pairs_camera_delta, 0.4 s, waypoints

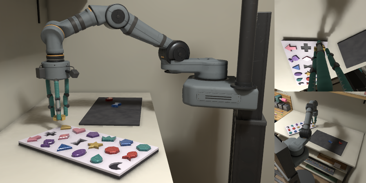R -295 85 1088, 1 98 20, -22 -19 96, 38. Base. Camera 1197, 0 -98 -20

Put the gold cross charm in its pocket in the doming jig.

position x=-17 y=+22 z=-59 rotation rx=+0.0 ry=+0.4 rz=+0.6 grip=-9
